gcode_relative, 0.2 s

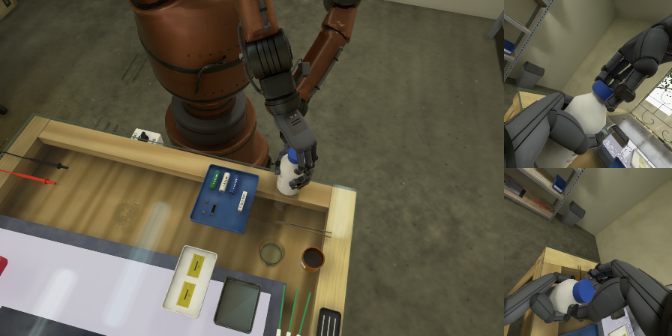R 603 -59 129, -1 0 -100, 100 7 -1, 47, tips 13 9 105, 18 69 105, 3 69 106, -10 69 102. L 613 -82 74, 41 -91 0, -91 -41 0, 28, tips 13 -18 102, 17 -61 103, 3 -55 104, -11 -60 101. Camera 871 -343 698, -43 28 -86, 51 86 3

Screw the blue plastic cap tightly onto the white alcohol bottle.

T1 G91 G1 X0.2 Y0.3 Z1.0 A-0.1 B0.0 C15.9 S47.4
T2 G91 G1 X0.0 Y-0.1 Z0.0 A0.0 B0.0 C0.0 S12.6
